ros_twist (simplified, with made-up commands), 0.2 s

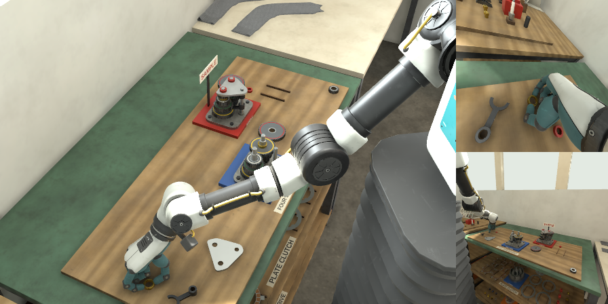R 603 -92 7, -5 20 -98, 96 27 0, 10, tips 18 29 106, 18 65 107, 6 44 65, -10 41 58, -21 40 53. Camera 523 568 1074, -10 -70 -70, -99 14 1

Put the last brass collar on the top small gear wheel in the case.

twist: {linear: {x: 0.000, y: -0.003, z: -0.002}, angular: {x: 0.00, y: 0.00, z: 0.00}}
gripper: {position: 0.007}
thumb: {thumb_x: 0.000, thumb_y: 0.000, thumb_z: 0.000}
index: {index_x: 0.000, index_y: 0.000, index_z: 0.000}
middle: {middle_x: 0.000, middle_y: 0.005, middle_z: -0.002}
ring: {ring_x: -0.005, ring_y: 0.004, ring_z: -0.004}
little: {little_x: 0.000, little_y: 0.000, little_z: 0.000}
